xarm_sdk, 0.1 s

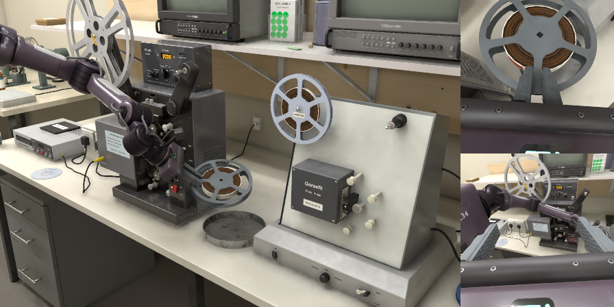R 418 -49 1385, -37 92 -8, 93 37 -3, 110. L 543 560 926, 33 67 -67, 64 -68 -36, 13. Camera 1444 -299 1458, -63 70 -34, 75 66 -2
right.set_servo_cartesian([418.4, -49.4, 1385.2, -158.5, -85.0, 90.3])
right.set_gripper_position(850)
left.set_servo_cartesian([543.4, 560.1, 925.8, -151.8, -40.9, 24.2])
left.set_gripper_position(97)

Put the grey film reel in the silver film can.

right.set_servo_cartesian([418.1, -49.6, 1385.2, -159.0, -85.1, 90.9])
left.set_servo_cartesian([553.4, 574.7, 893.4, -160.5, -43.9, 36.0])
left.set_gripper_position(3)
